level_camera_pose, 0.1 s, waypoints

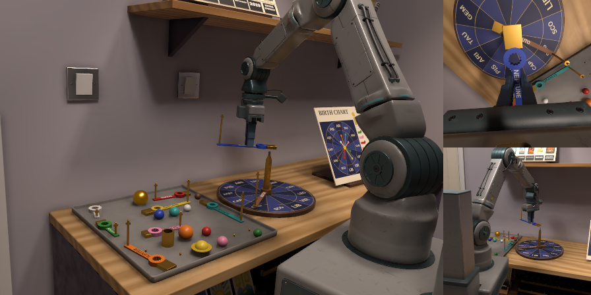R 100 236 1128, -1 100 0, 17 0 -98, 12. Base. Camera 423, 1 22 98, 100 -6 0
R525559532499600500517500402012 B500500500

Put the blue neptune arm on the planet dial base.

R533561537500600500519500402000
